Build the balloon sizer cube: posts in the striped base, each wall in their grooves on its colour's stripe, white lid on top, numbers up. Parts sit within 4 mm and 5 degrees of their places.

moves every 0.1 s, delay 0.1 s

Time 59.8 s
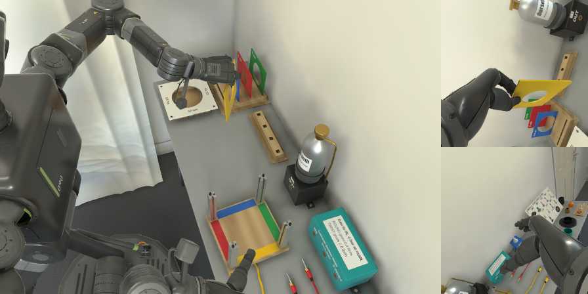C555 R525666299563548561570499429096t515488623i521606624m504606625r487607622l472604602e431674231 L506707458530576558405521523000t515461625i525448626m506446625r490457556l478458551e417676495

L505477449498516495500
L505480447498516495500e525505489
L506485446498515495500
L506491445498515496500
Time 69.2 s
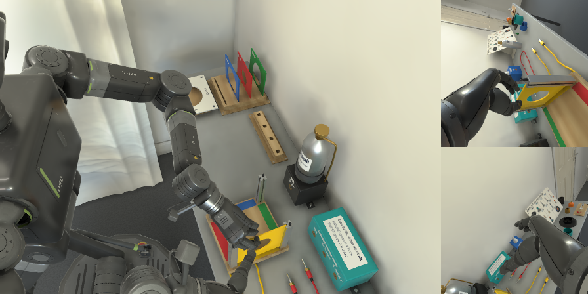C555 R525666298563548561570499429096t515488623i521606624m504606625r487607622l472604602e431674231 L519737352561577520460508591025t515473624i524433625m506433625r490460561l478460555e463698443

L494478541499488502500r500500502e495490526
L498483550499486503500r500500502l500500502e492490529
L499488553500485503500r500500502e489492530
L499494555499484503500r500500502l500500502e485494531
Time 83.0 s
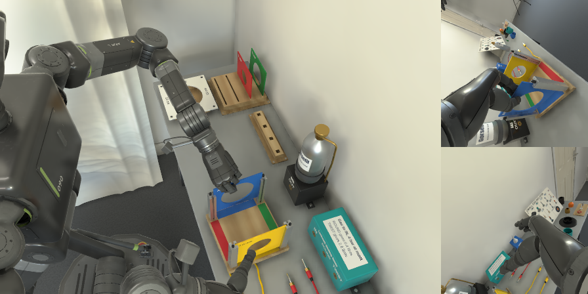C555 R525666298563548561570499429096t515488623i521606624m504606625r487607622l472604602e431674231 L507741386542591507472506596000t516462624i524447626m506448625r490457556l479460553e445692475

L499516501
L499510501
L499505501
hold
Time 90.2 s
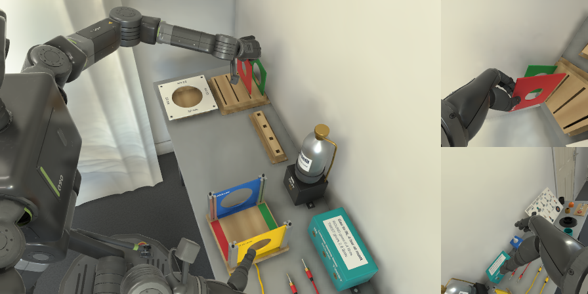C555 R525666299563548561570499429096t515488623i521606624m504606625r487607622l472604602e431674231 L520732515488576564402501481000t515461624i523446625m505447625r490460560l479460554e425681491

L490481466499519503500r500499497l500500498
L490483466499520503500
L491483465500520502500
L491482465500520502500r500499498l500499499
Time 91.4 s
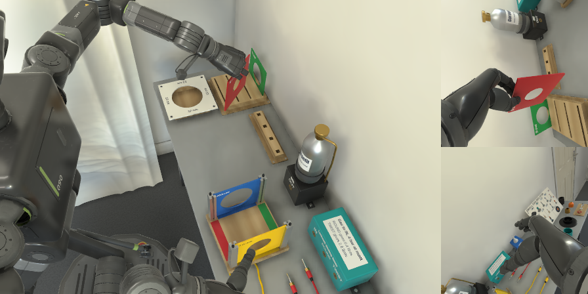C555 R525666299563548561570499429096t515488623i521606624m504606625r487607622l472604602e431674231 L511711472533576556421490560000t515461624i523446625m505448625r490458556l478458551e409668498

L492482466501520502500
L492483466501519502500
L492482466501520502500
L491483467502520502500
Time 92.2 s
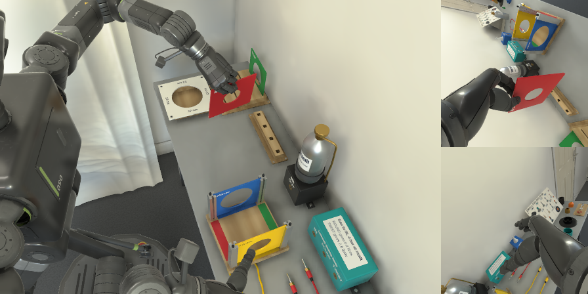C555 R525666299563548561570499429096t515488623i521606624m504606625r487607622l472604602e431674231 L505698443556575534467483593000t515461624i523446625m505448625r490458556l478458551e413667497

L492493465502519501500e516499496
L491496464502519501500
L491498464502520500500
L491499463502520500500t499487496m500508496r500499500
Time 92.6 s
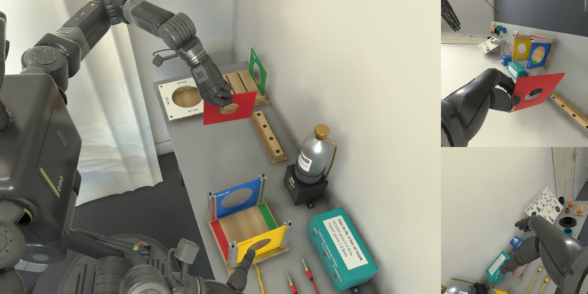C555 R525666299563548561570499429096t515488623i521606624m504606625r487607622l472604602e432675231 L502696428563575519494480598000t515461624i523446625m505448625r490458556l478458551e419667496

L491499464502520500500
L491500463503520500500
L492500463502520500500
L492500464502520500500
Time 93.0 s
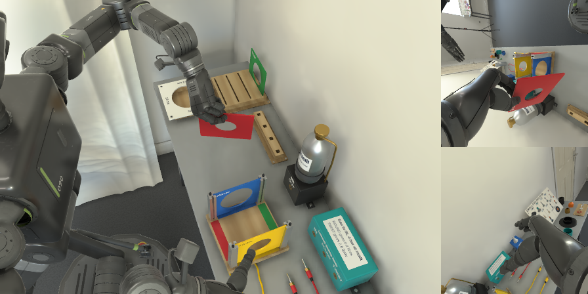C555 R525666299563548561570499429096t515488623i521606624m504606625r487607622l472604602e432675231 L499697412566575503522476595000t515461625i523446625m506448625r490457556l478458551e429670492

L492499464502519499500
L491499464502520499500
L492499464502520499500
L492499464502520499500e528501479
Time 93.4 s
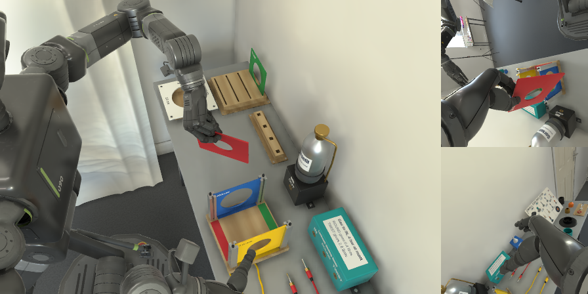C555 R525666299563548561570499429096t515488623i521606624m504606625r487607622l472604602e432675231 L496697396566574487547473584000t515461625i523446625m506448625r490457556l478458551e440672485

L492499464502520498500e526500480
L492500465501519498500
L492503464501520498500
L492505465501520498500
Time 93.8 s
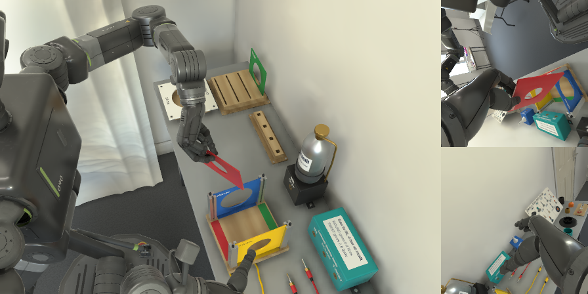C555 R525666299563548561570499429096t515488623i521606624m504606625r487607622l472604602e431674231 L493697380562573470568470567000t515461625i523446625m506448625r490457556l478458551e452673476

L492508467502520498500
L493512468501519498500
L493515471501517498500i499505498m499509495
L494516477500514498500
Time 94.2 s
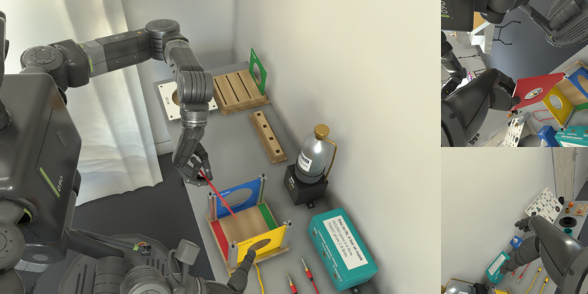C555 R525666298563548561570499429096t515488623i521606624m504606625r487607622l472604602e431674231 L491702366554572456582466546000t515461625i523446625m506448625r490457556l478458551e460677465

L496515484500511499500
L497512491500507499500
L498509496
hold
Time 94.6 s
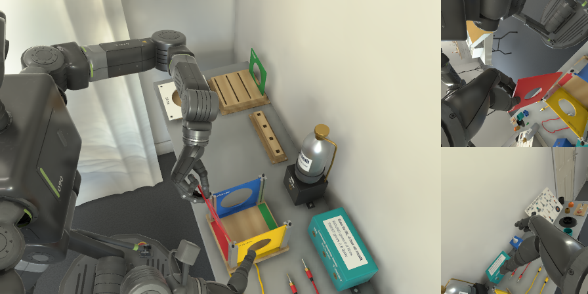C555 R525666298563548561570499429096t515488623i521606624m504606625r487607622l472604602e431674231 L490708361549572451586465536000t514461625i523446625m505448625r490457556l478458551e462680460

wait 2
L499499501
hold
L499499502
L499499503
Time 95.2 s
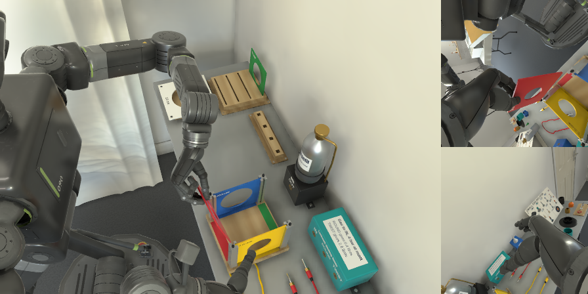C555 R525666298563548561570499429096t515488623i521606624m504606625r487607622l472604602e431674231 L490708361550572451586465536000t514461625i523446625m505448625r490457556l478458551e462680460

hold
hold
hold
Lt499487495l501501501
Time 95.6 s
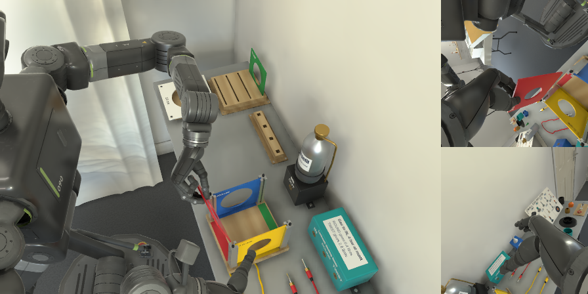C555 R525666298563548561570499429096t515488623i521606624m504606625r487607622l472604602e431674231 L490708361550572451586465536000t514461624i523446625m505448625r490457556l478459552e462680461

hold
hold
Ll501501501
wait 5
L501500503500502500500
L504500506499504500500
L505500507499505499500
L505501507499505499500
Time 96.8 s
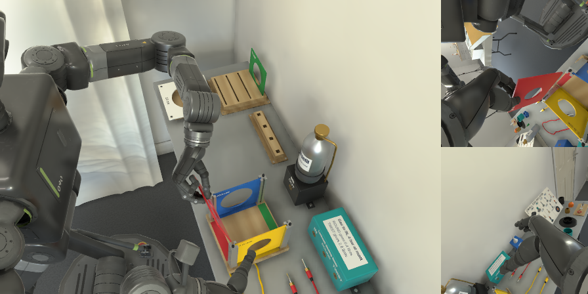C555 R525666298563548561570499429096t515488623i521606624m504606625r487607622l472604602e431674231 L491708362548571449588465534000t514461624i523446625m505448625r490457556l479460552e462681461

L503503504
L501506502
L499506501
L498504501
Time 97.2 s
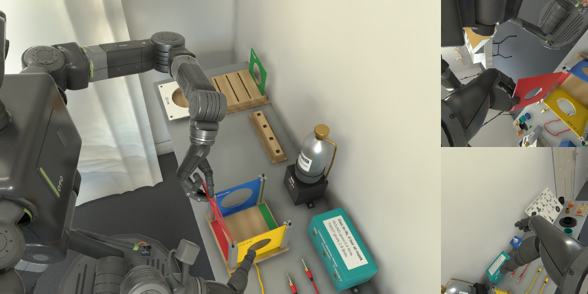C555 R525666298563548561570499429096t515488623i521606624m504606625r487607622l472604602e431674231 L492711363546571447589465531000t514461624i523446625m505448625r490457556l479460552e461682461

L498502502
L497501503
L499501503500500501500e500497501
L501500502501500502500
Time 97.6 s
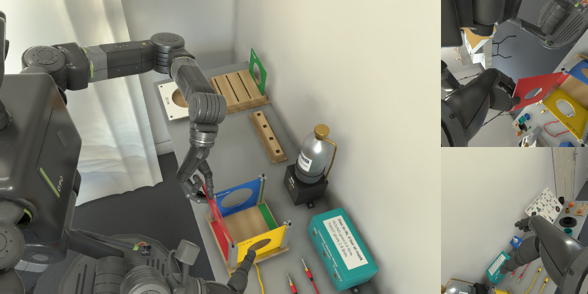C555 R525666298563548561570499429096t515488623i521606624m504606625r487607622l472604602e431674231 L492712364546571447589465531000t514461624i523446625m505448625r490457556l479460552e461682462

L504499501500500504500
L505499501499500506500
L508499503497500508500
L511498504497500510500
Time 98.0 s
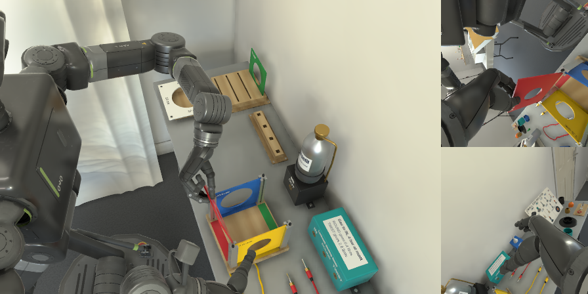C555 R525666298563548561570499429096t515488623i521606624m504606625r487607622l472604602e431674231 L494712364541574446591471531000t514461624i523446625m505448625r490457556l479460552e461682460

L512499505496500511500
L512500505495500511500
L510501506496500510500
L508500505497500508500
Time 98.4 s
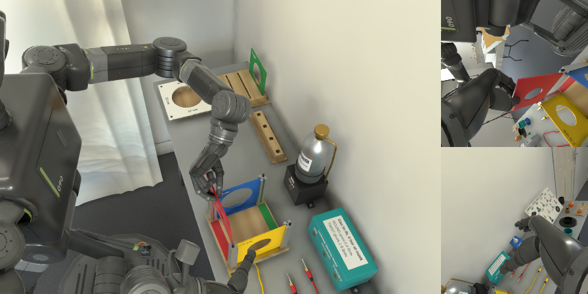C555 R525666298563548561570499429096t515488623i521606624m504606625r487607622l472604602e431674231 L498712365530576442594488532000t514461624i523446625m505448625r490457556l479460552e462685458

L504499503498500504500
hold
hold
L499508501
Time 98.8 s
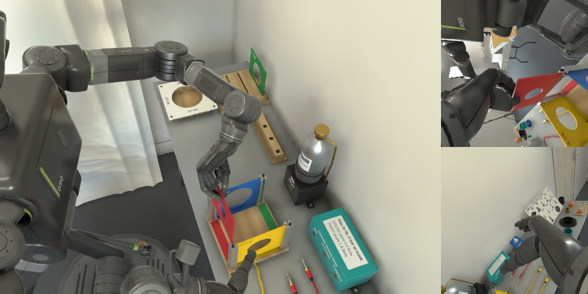C555 R525666298563548561570499429096t515488623i521606624m504606625r487607622l472604602e431674231 L500712366525576440595494532000t514461624i523446625m505448625r490457556l479460552e463685457

L499517501
L499527501
L499532502e495512500
L499537502e495513499
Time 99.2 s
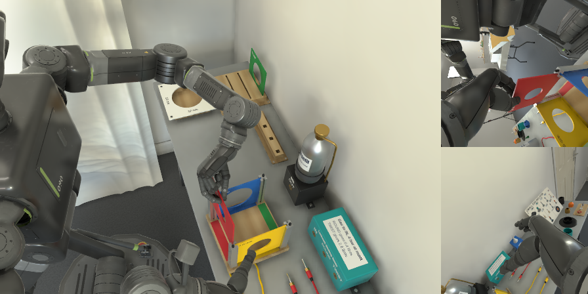C555 R525666298563548561570499429096t515488623i521606624m504606625r487607622l472604602e431674231 L500721366525576440595494532000t514461624i523446625m505448625r490457556l479460552e461690456

L499536502
L498536501
L498533501
L499527501
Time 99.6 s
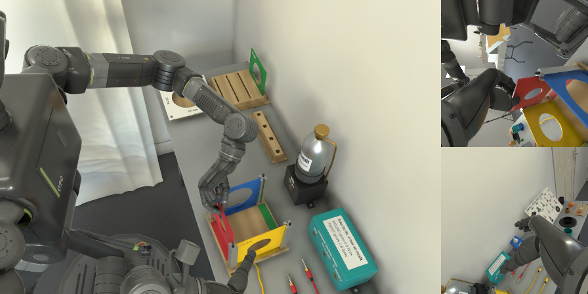C555 R525666298563548561570499429096t515488623i521606624m504606625r487607622l472604602e431674231 L500736366525576440595494532000t514461624i523446625m505448625r490457556l479460552e459696455

L499521501
L499515501
L499511501
hold
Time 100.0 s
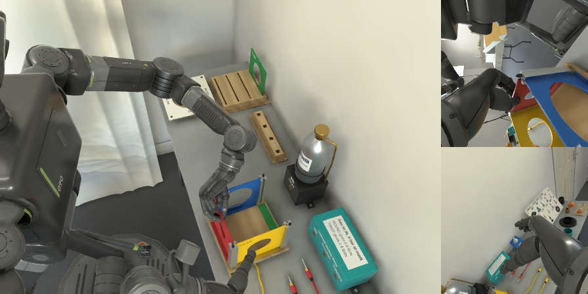C555 R525666298563548561570499429096t515488623i521606624m504606625r487607622l472604602e431674231 L500745366525576440595494532000t514461624i523446625m505448625r490457556l479460552e458700453

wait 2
Lt500490497i499504499m500506497l500501501
L499499502t500497499i500501500m500502499
Lt500501500i500499500m500499500l500499500
L498498503t500501500i500499500m500499500l500499500
L497495505t500501500i500498500m500498500
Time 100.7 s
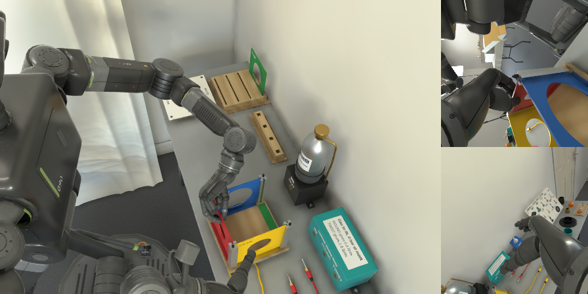C555 R525666298563548561570499429096t515488623i521606624m504606625r487607622l472604602e431674231 L500745366526576440595494532002t514463625i523445625m505447625r490457556l478460552e457700454

L496490508t500502500i500497500m500498500
L495484511500499500500t500505500i500494500m500493500r500501501l501500501e498491513
L494479513500498501500t501505500m501493500r500500503l501502503e497488516
L494473514500495501500i501496500m501494500r500501504
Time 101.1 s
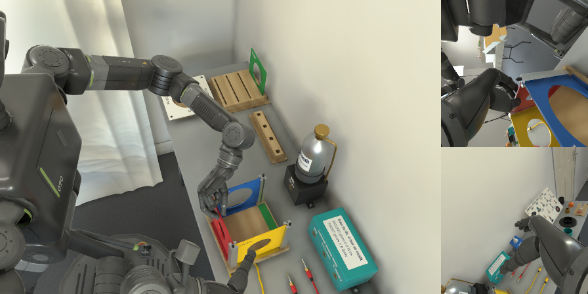C555 R525666298563548561570499429096t515488623i521606624m504606625r487607622l472604602e431674231 L498741370526576440594494533010t514467625i523441625m505443625r490457557l478459553e456697459

L495470514501491502500m501497500r500501503l501502503
L497472515501487503500r500503504l500500502
L500477518501484504500i500499500r500502504
L503484524501481504500l501500502
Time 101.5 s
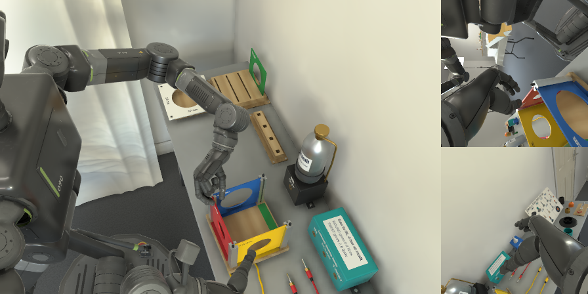C555 R525666298563548561570499429096t515488623i521606624m504606625r487607622l472604602e431674231 L497730376532578446589496546015t515469625i524438625m506438625r490460562l478461556e452692467

L506491530501480504500r500500502l501500502
L507496534501480504500r500500502
L508498536500480504500r500500502l500500501e479491524
L507499536500481505500l500500501e478490523
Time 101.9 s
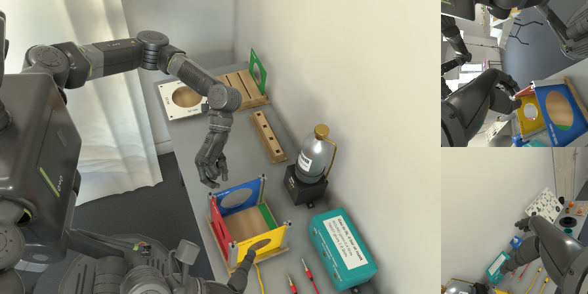C555 R525666299563548561570499429096t515488623i521606624m504606625r487607622l472604602e431674231 L500727388541581457572500569016t515469625i524438625m506438625r490460565l479461558e444689477

L508499536500480505500e478491521
L508499535500480504500e478492519
L508500536499480504500e477492518
L509498536499481504500
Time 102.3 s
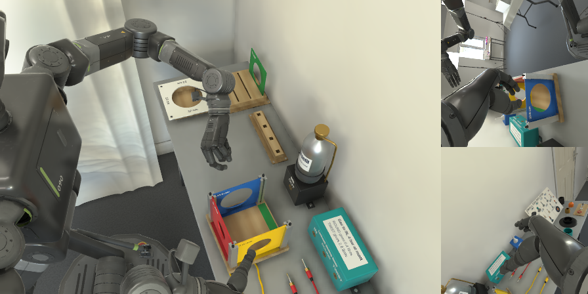C555 R525666299563548561570499429096t515488623i521606624m504606625r487607622l472604602e431674231 L504727403546583469550504587016t515469625i524438625m506438625r490460566l479461559e434685485

L509499537499480504500
L509500537499480504500
L508499536498480504500
L509498535497480504500
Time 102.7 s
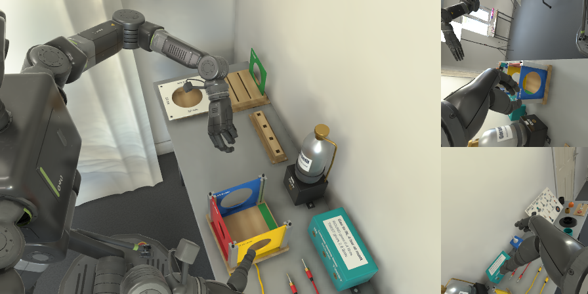C555 R525666299563548561570499429096t515488623i521606624m504606625r487607622l472604602e431674231 L507727419548586481523509597016t515469625i524438625m506438625r490460566l479461559e426682490

L509499536497480503500
L509499536498480503500
L509499536498480503500
L509499536497480503500
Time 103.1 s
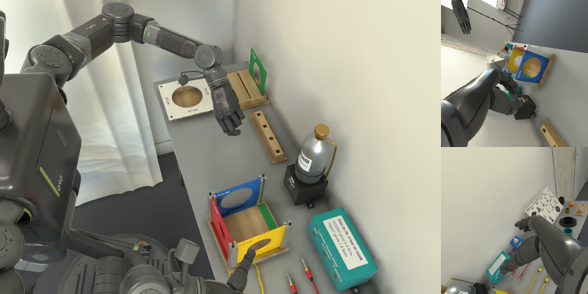C555 R525666299563548561570499429096t515488623i521606624m504606625r487607622l472604602e431674231 L511727434547588491494513599016t515469625i524438625m506438625r490460566l479461559e419679494

L509499536496480503500e488490506
L509499536496480502500e488488506
L510499536497480502500e491492504
L510499537497480502500e492495503
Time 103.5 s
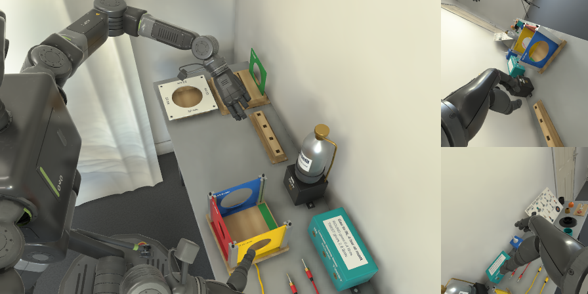C555 R525666299563548561570499429096t515488623i521606624m504606625r487607622l472604602e431674231 L515727449545589500466518592016t515469625i524438625m506438625r490460566l479461559e414675496

L509500536496480502500e491495503
L509500536496480501500
L509501536496480500500
L509502536496480500500
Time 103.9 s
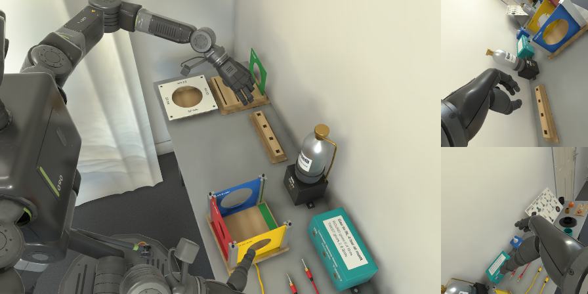C555 R525666299563548561570499429096t515488623i521606624m504606625r487607622l472604602e431674231 L518727465542591507441522578016t515469625i524438625m506438625r490460566l479461559e411673497

L509503535496481500500
L510503535496481500500
L510504536496480499500
L510503536496480499500
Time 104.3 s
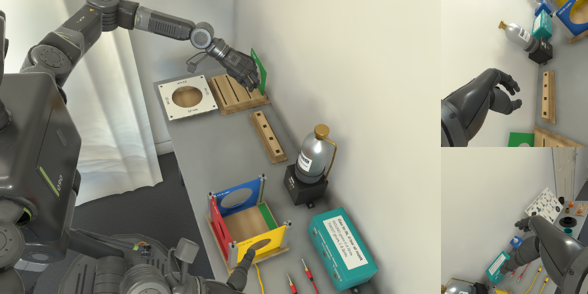C555 R525666299563548561570499429096t515488623i521606624m504606625r487607622l472604602e431674231 L522729480539591512422526557016t515469625i524438625m506438625r490460566l479461559e410673497

L509503535496480499500
L509503535496480498500
L509504535496480498500
L509504536496480498500
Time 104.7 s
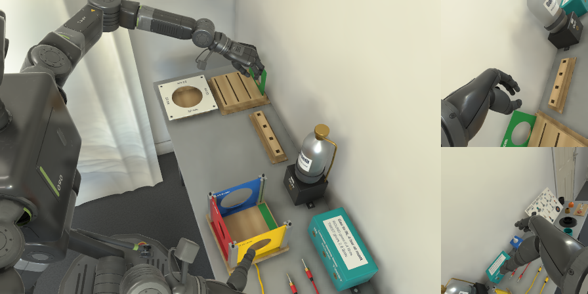C555 R525666299563548561570499429096t515488623i521606624m504606625r487607622l472604602e431674231 L526731495537591517410530531016t515469625i524438625m506438625r490460566l479461559e412674497

L509504537496480498500
L510503537497480497500
L510503535497480497500e511509495
L510505535497480497500e513511494
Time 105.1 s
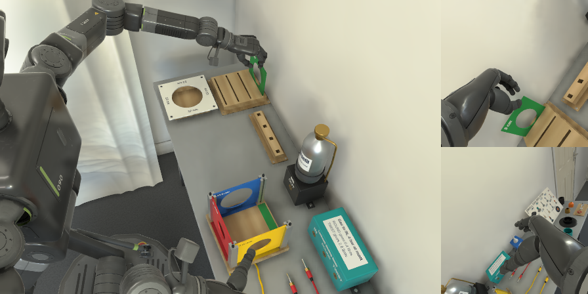C555 R525666299563548561570499429096t515488623i521606624m504606625r487607622l472604602e431674231 L529733511534591522406534503016t515469625i524438625m506438625r490460566l479461559e416677495

L510507533498482497500
L509510527498485498500
L508510521499489498500
L506510514500493499500
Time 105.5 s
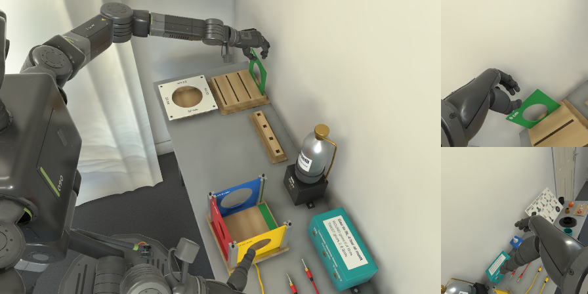C555 R525666299563548561570499429096t515488623i521606624m504606625r487607622l472604602e431674231 L533736523531591526409537480016t515469625i524438625m506438625r490460566l479461559e422683492

L504508507500497499500
L502504502
hold
hold
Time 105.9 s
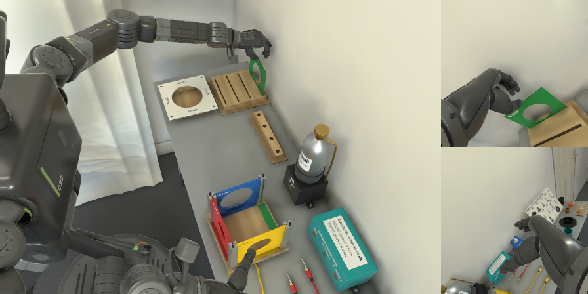C555 R525666299563548561570499429096t515488623i521606624m504606625r487607622l472604602e431674231 L534740526531591527411538476016t515469625i524438625m506438625r490460566l479461559e424685490

L499498499m500499500
hold
L499502500
L499509501
L499515502
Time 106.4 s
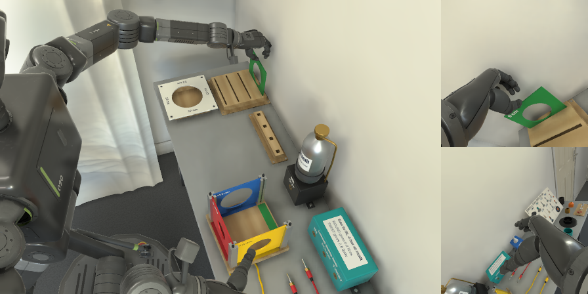C555 R525666299563548561570499429096t515488623i521606624m504606625r487607622l472604602e431674231 L534741526531591527411538476016t515469625i524438625m506437625r490460566l479461559e424685490

L498520503
L498519503
L499515502
L499507502
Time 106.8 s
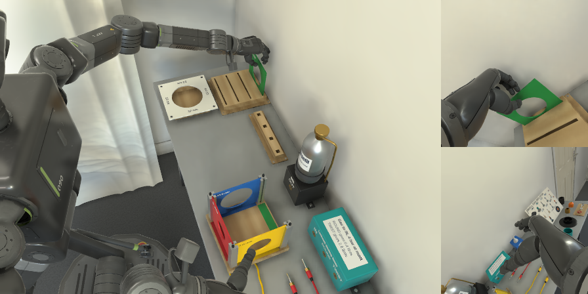C555 R525666299563548561570499429096t515488623i521606624m504606625r487607622l472604602e431674231 L534749528531591527411538476016t515469625i524438625m506437625r490460566l479461559e426689488

hold
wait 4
L500499498
L500498498m501500500
hold
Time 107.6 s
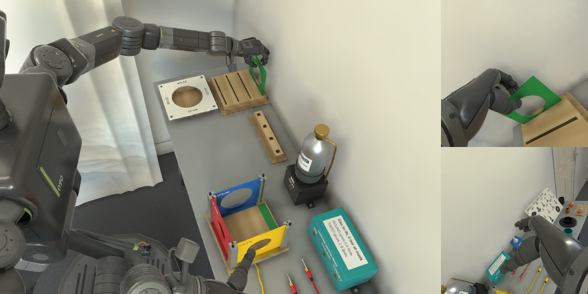C555 R525666299563548561570499429096t515488623i521606624m504606625r487607622l472604602e431674231 L534750528531591527411538476016t515469625i524438625m506437625r490460566l479461559e426689488

hold
hold
Lt500494499i500504500m500505500
Lt500494500
Li500504500
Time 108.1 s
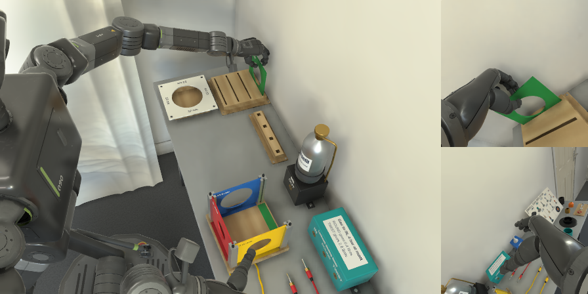C555 R525666299563548561570499429096t515488623i521606624m504606625r487607622l472604602e431674231 L534750528531591527411538476009t515465624i524440625m507441625r490460566l479461559e426689488

Lt500496500i500505500m499505500
Lt500495500m499505500
Lt500495500i500505500m500505500
Lt500500499i500505500m500500499
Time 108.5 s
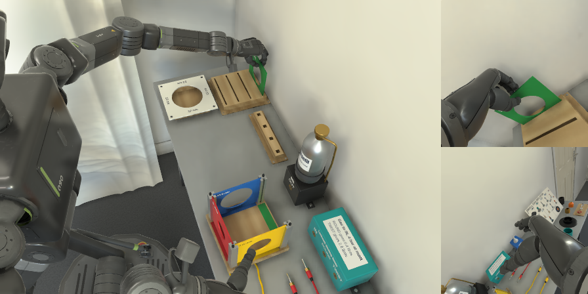C555 R525666299563548561570499429096t515488623i521606624m504606625r487607622l472604602e431674231 L534750528531591527411538476003t515462625i524444626m506445626r490460566l479461559e426689488

Lt501494498i499502499m500503498
Lt501489496i498504498m499505497r500499498l500499498
Lt502483494i498505497m499507497r500500497l501500497
L499497499500500501500i499506497l501499497
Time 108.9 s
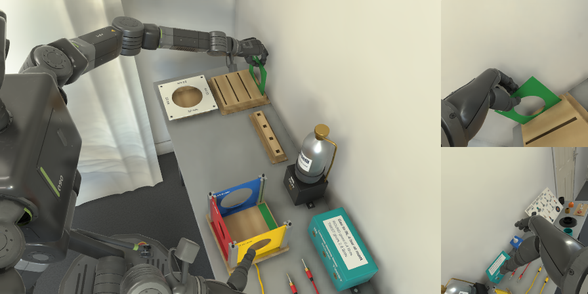C555 R525666299563548561570499429096t515488623i521606624m504606625r487607622l472604602e431674231 L534750528531591527411538476001t515461624i523445625m506445625r490460564l479461558e426689488

L499494499499499503500t502486495r500500497l501499497
L499490499498499507500r500500497
L498488499497498510500m500507497l500500498
L496486499496497513500r500500497l500500498
